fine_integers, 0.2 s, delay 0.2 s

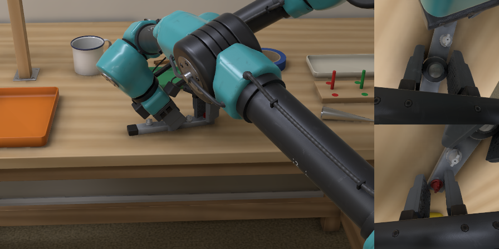R 751 -15 30, -1 0 -100, 97 22 -1, 22. L 784 53 27, -17 -59 -79, -96 27 0, 33. Camera -192 767 746, 68 -52 -52, -61 -79 0
75064,-1478,3000,-19566,-24528,150,2241,78392,5339,2721,15451,-20485,5315,3275

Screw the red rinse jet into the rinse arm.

75070,-1509,3023,-8218,-30227,83,41,78380,5332,2714,15453,-20483,5325,0
